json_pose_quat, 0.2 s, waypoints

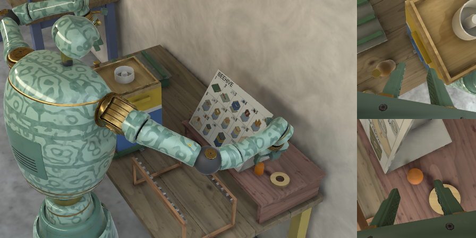R 479 -573 212, 18 29 -94, 85 -52 0, 58. L 471 256 383, 17 -30 -94, -87 -50 0, 37. Base. Camera -912 -1278 1664, 60 48 -64, 62 -78 0
{"right": {"position": [0.479, -0.573, 0.212], "rotation": [0.086, -0.859, -0.481, -0.151], "gripper": 0.058}, "left": {"position": [0.471, 0.256, 0.383], "rotation": [0.089, 0.852, -0.494, 0.150], "gripper": 0.037}, "base": [0.000, 0.000, 0.000]}

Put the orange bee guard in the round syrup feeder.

{"right": {"position": [0.480, -0.559, 0.182], "rotation": [0.084, -0.860, -0.479, -0.153]}, "left": {"position": [0.472, 0.256, 0.382]}}
